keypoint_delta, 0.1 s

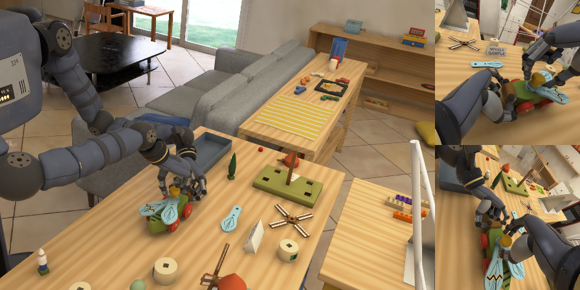R -46 687 951, -1 100 0, 91 1 41, 37, tips 15 21 124, 24 72 126, 6 72 125, -10 40 65, -21 39 57. L -20 753 1001, -36 60 -72, -90 0 44, 26, tips 17 -21 107, 17 -78 109, 6 -45 62, -10 -43 56, -22 -42 51. Camera 781, 6 49 87, 99 -11 0

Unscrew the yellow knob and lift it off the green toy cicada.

R502499500495500525505501476t499500500i500500500m500500500r500500501l500500502 L500500500514499494487499507t501484493i502520493m500500500r500501500l500500500
